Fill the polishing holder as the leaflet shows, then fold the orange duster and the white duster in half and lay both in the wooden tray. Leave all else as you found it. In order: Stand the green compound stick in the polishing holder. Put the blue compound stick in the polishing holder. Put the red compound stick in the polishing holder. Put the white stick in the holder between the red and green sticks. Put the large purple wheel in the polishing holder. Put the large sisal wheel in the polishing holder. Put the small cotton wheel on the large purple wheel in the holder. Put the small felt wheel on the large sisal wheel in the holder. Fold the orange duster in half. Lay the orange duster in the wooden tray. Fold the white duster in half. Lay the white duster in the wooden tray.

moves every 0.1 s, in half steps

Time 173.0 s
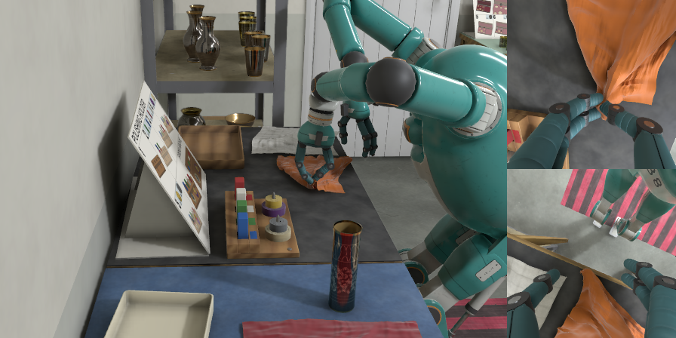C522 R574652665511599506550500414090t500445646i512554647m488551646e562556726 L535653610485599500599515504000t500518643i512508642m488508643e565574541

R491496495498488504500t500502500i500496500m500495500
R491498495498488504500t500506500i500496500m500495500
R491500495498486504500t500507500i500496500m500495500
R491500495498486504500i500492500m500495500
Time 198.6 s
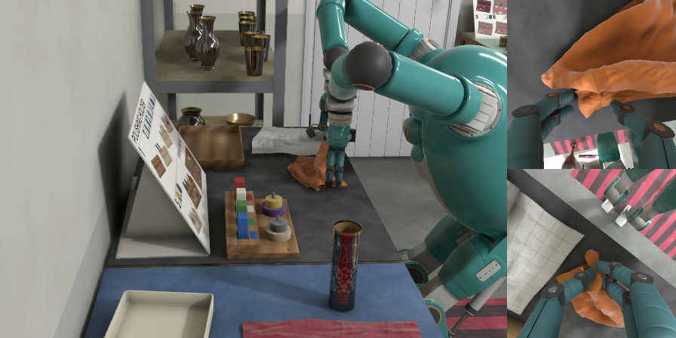C522 R556649663500600500567500425000t500500644i512512644m488509647e562559730 L556659624500600499524501597052t500535645i512467647m488467646e557570556

L500512500
hold
Lt500501501m500499501
hold
Lt500497501i500504500m500504500
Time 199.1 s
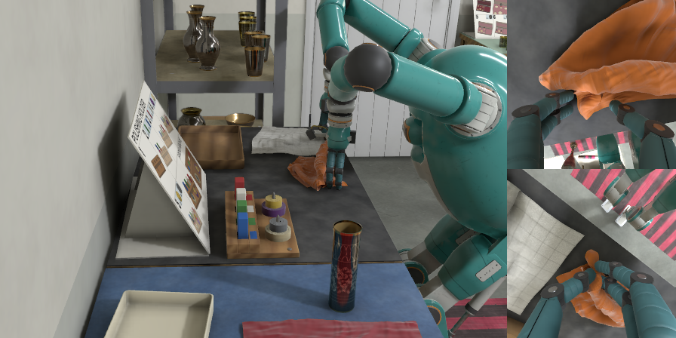C522 R556649663500600500567500425000t500500644i512512644m488509647e562559730 L556660624500600500525500597051t500535645i512467647m488466647e557571556

Lt500496501i500505500m500505500
L502504499t500495500m500505500
Lt500495500i500505500m500505500
Lt500495500i500505500m500505500
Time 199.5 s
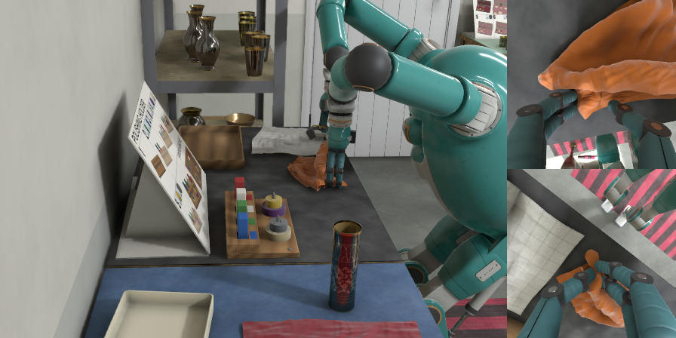C522 R556650663500600500567500425000t500500644i512512644m488509647e562559730 L556660625500600500524500597044t500533646i512472647m488472647e557571556

Lt500499500i500505500m500505500
Li500505500m500505500
Li500505500m500505500
Li500505500m500505500
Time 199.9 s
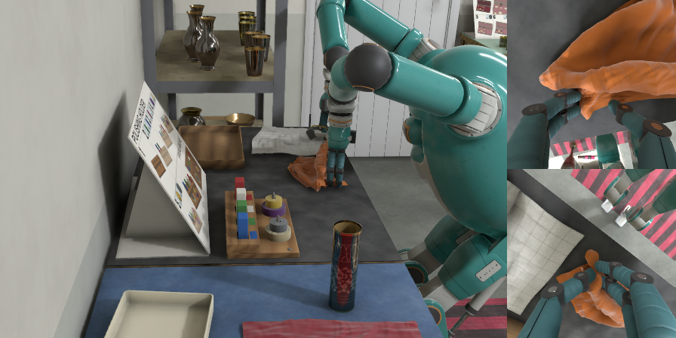C522 R556650663500600500567500425000t500500644i512512644m488509647e562559730 L556660625500600500524500597038t500533646i512478647m488478647e557571556

L500504497497500500500t500499500i500505500m500505500
Li500505500m500505500
Li500505500m500505500
Lt500499500i500505500m500505500
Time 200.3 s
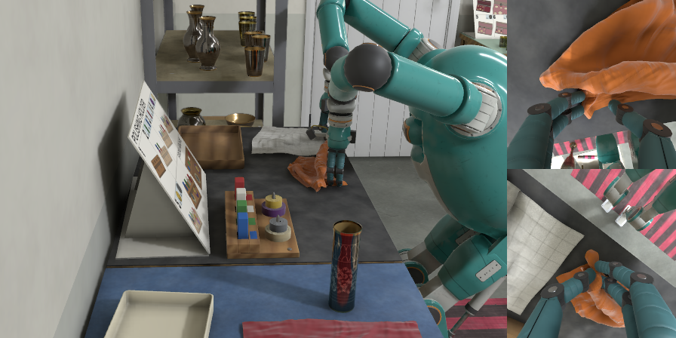C522 R556649663500600500567500425000t500500644i512512644m488509647e562559730 L556660625500600500524500597033t500533646i512484647m488483647e557571556

Li500505500m500505500
Li500505500m500505500
Li500505500m500505500
Li500505500m500505500
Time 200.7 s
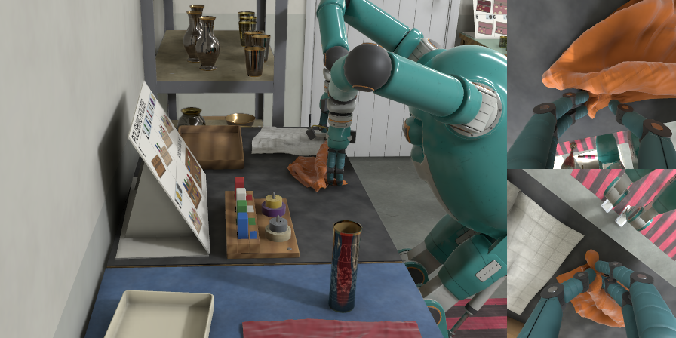C522 R556649663500600500567500425000t500500644i512512644m488509647e562559730 L556660625500600500524500597028t500534646i512489647m488489647e557571556

Li500505500m500505500
Li500505500m500505500
Li500505500m500505500
Li500506500m500506500
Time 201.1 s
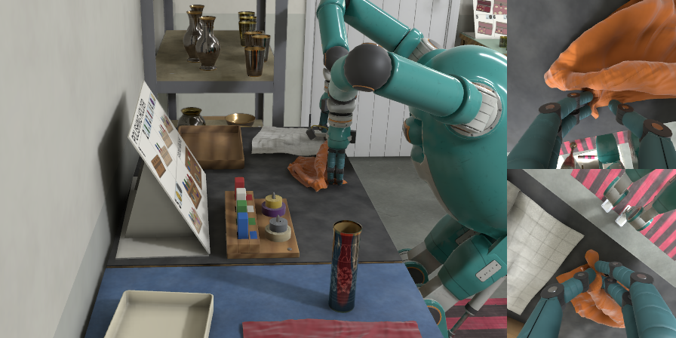C522 R556649663500600500567500425000t500500644i512512644m488509647e562559730 L556660625500600500524500597022t500534646i512494647m488494647e557571556

Li500506500m500506500
Lt500495499i500503498m500503498
Lt500484497i500510495m500510495
Lt500474492i500515491m500515491
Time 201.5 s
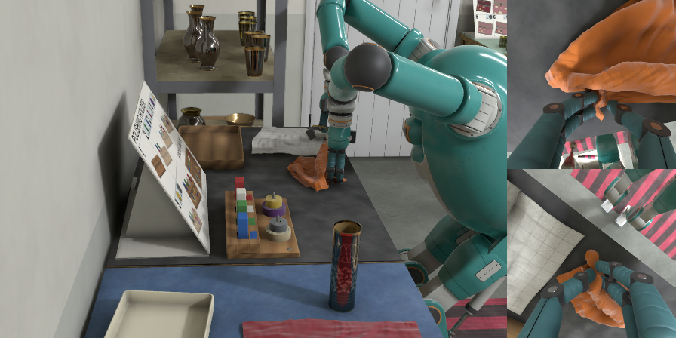C522 R556649663500600500567500425000t500500644i512512644m488509647e562559730 L556660625500600500524500597008t500527645i512502644m488502644e557571556

Lt500473491i500516491m500516491
Lt500480492i500514493m500514493
hold
L503502500
L503502500t500482493
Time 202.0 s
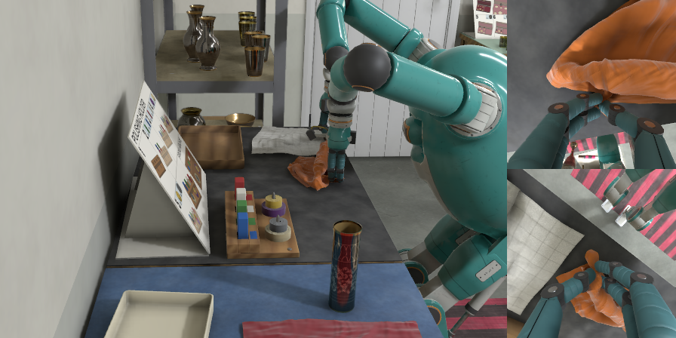C522 R556649663500600500567500426000t500500644i512512644m488509647e562559730 L556660624500600499524501597000t500519643i512507643m488506643e556571556

hold
L503502500
Lm500512493
L504502499
hold
L503502500
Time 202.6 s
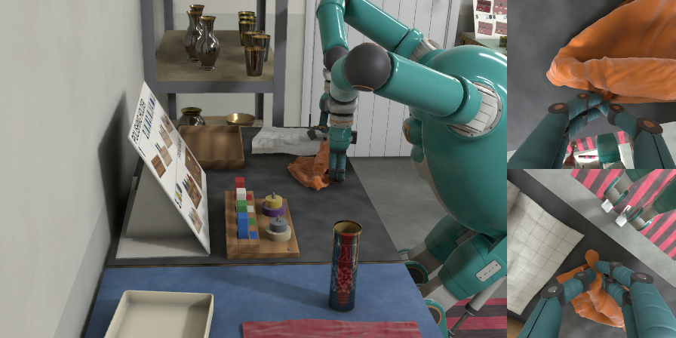C522 R556650663500600500567500426000t500500644i512512644m488509647e562559730 L556660624500600499524501597000t500519643i512507643m488506643e556571556

hold
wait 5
L502496499
L499488496
L498480494
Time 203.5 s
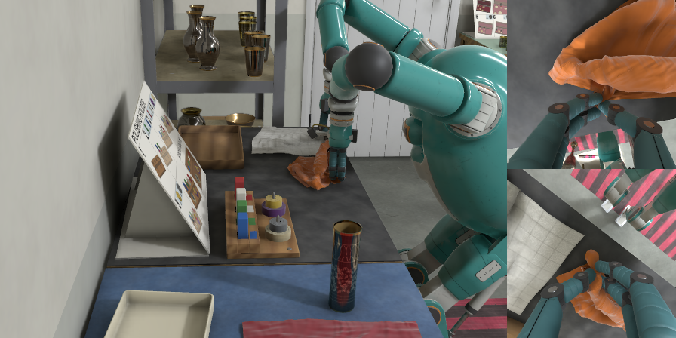C522 R556650663500600500567500425000t500500644i512512644m488509647e562559730 L556658624500600499524501597000t500519643i512507643m488506643e557570556

L498474491
L497472490
L500472490
L500472490
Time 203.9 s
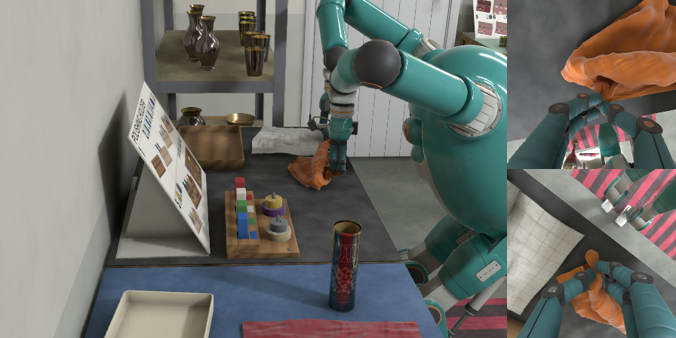C522 R556649663500600500567500425000t500500644i512512644m488509647e562559730 L556652622500600499524501597000t500519643i512507643m488506643e560568552

L500476490e515486490
L499486496
hold
L500500500
hold
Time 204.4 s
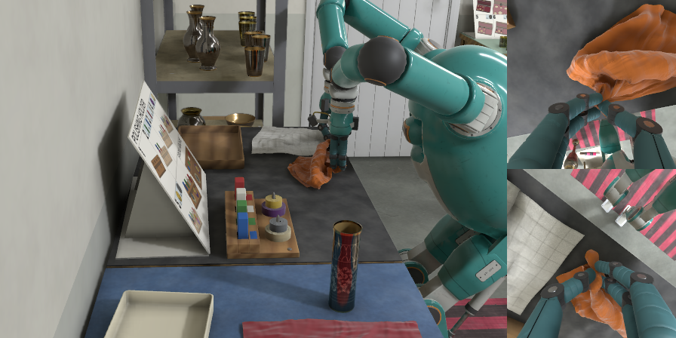C522 R556649663500600500567500425000t500500644i512512644m488509647e562559730 L556650621500600499524501597000t500519643i512507643m488506643e562566551

R500496500 L499496498
R494480499500502500500 L495480494500504500500
R489458499500504500500e515480503 L491458489500508500500
R483438498500506500500e518480509 L486438483502510499500
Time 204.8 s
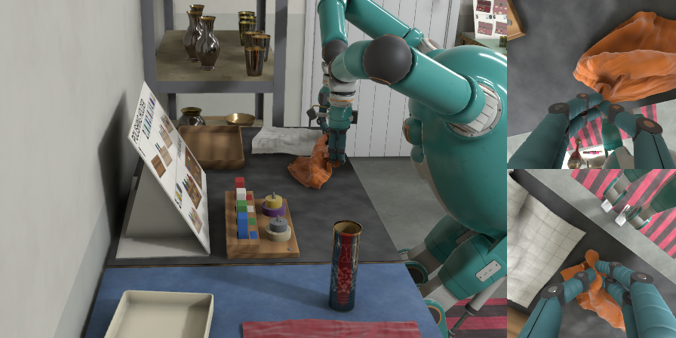C522 R555643663500600500565500424000t500500644i512512644m488509647e563557731 L554643619500600499528501596000t500519643i512507643m488506643e564565549

R479426499500506500500e511494517 L484428480502512499500
R472424500500506500500 L478426479500514500500
R464426500500506500500 L469426481500512500500
R459430500502506499500e500500500 L462428482499510498500
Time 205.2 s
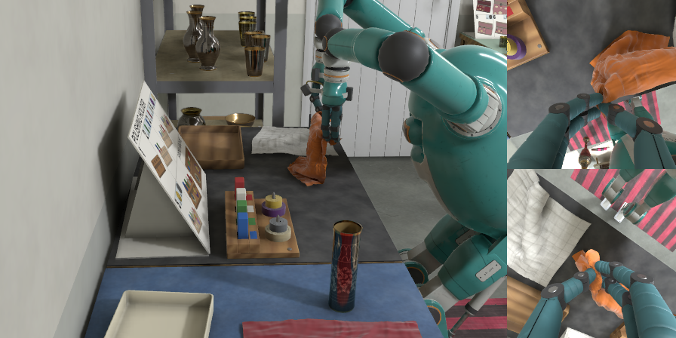C522 R548627662500600499562499422000t500500644i512513644m488509648e566555734 L549627615500600500537500593000t500519643i512508643m488506643e571562543

R453434499503506500500e493506495 L457432481499510498500t500482492
R444440501503506500500e496500488 L451438483499508498500e498502501
R440442502501506502500e498494481 L448442483497506500500
R438442503501506502500m500475487e498492478 L447444481497506500500
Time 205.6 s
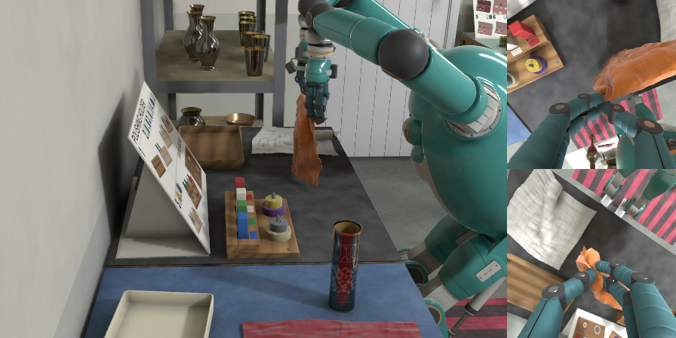C522 R536613661500600499559499419000t500501644i512513644m488511648e565555731 L538613612500600500543499590000t500519643i512508642m488507643e571561544

R440442505503506500500e497492474 L445444483498506501500
R440444505503506500500e495492468 L447446481497504500500
R441448506503506500500e495494468 L448448480497504500500
R451458509e496496473 L458458483497504500500
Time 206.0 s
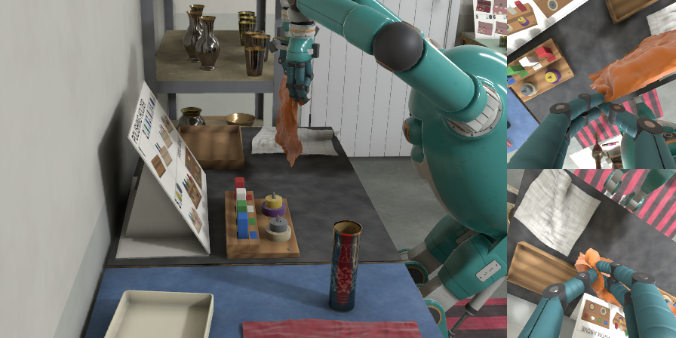C522 R525601660501600499557499418000t500502643i512514644m488513649e564554724 L527601610500600501546499589000t500520643i512509642m488507643e569559548

R462470510e498496478 L469470484
R478486510 L483486488
R490498513504504502500 L494498489
hold
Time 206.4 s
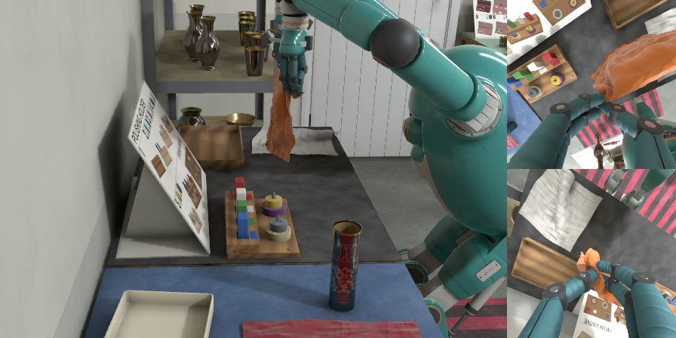C522 R522598660500600499557499418000t500502643i512514644m488514649e563553721 L524598610500600501547499588000t500521643i512509642m488507643e568558551

hold
R496504511
hold
hold
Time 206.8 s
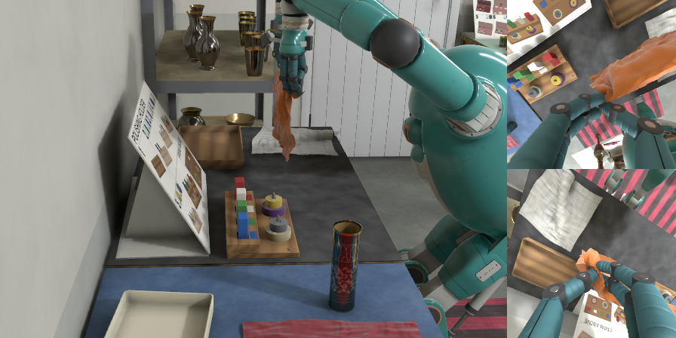C522 R522598660500600499557499418000t500502643i512514644m488514649e563553721 L524598610500600501547499588000t500521643i512509642m488507643e568558551

hold
hold
hold
hold
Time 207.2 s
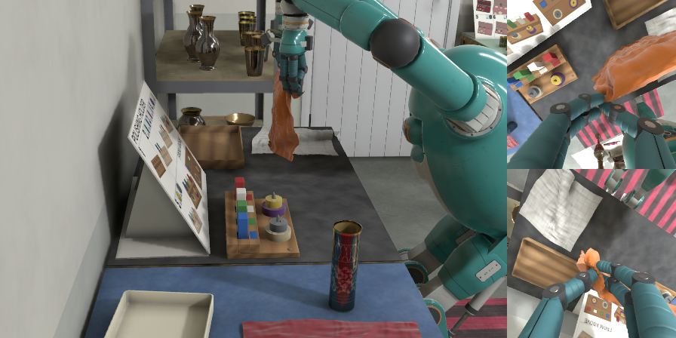C522 R522598660500600499557499418000t500502643i512514644m488514649e563553721 L524598610500600501547499588000t500521643i512509642m488507643e568558551

hold
hold
hold
hold
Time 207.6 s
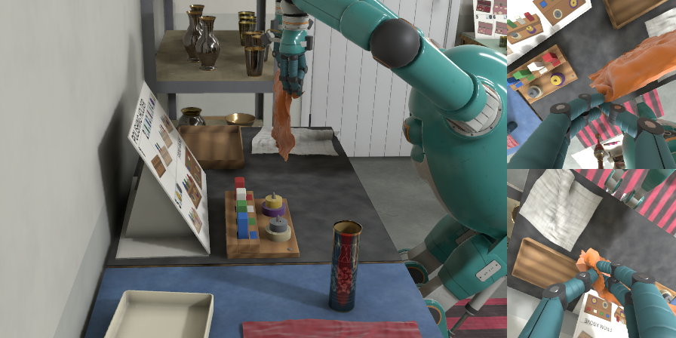C522 R522598660500600499557499418000t500502643i512514644m488514649e563553721 L524598610500600501547499588000t500521643i512509642m488507643e568558551

hold
hold
hold
hold
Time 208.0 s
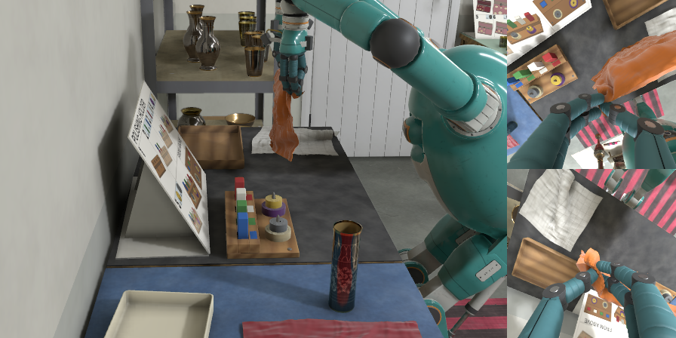C522 R522598660500600499557499418000t500502643i512514644m488514649e563553721 L524598610500600501547499588000t500521643i512509642m488507643e568558551

hold
hold
hold
hold
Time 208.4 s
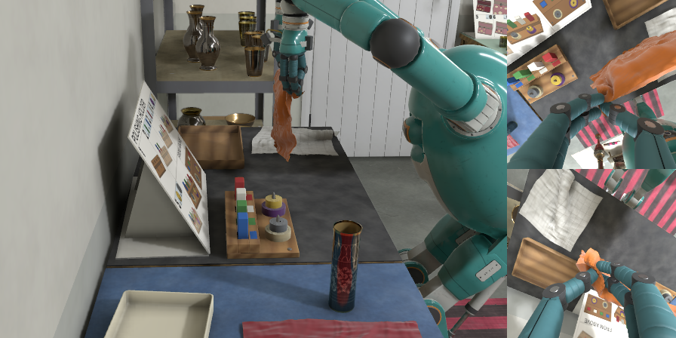C522 R522598660500600499557499418000t500502643i512514644m488514649e563553721 L524598610500600501547499588000t500521643i512509642m488507643e568558551

hold
hold
hold
hold
